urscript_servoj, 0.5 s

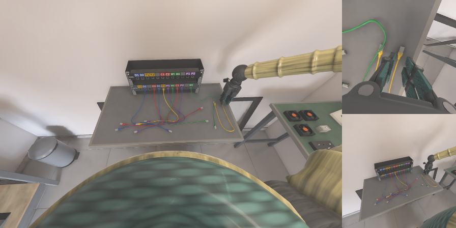R joints 129 54 25 110 -79 -52 41, 675 -406 47, 4 1 -100, 1 -100 -1, 27. Torso joints 734. Base. Head -3 54. Camera 124 -4 673, 59 -3 -81, -5 -100 0
servoj([2.2449, 0.9358, 0.4396, 1.9284, -1.3831, -0.9008, 0.7112])
rq_move(194)
set_torso([0.734])
set_base([0.000, 0.000, 0.0000])
set_head([-0.0485, 0.9402])

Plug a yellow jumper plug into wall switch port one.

servoj([2.2189, 0.9161, 0.4326, 1.9233, -1.3992, -0.8743, 0.7399])
rq_move(210)
set_base([0.000, 0.000, 0.0004])
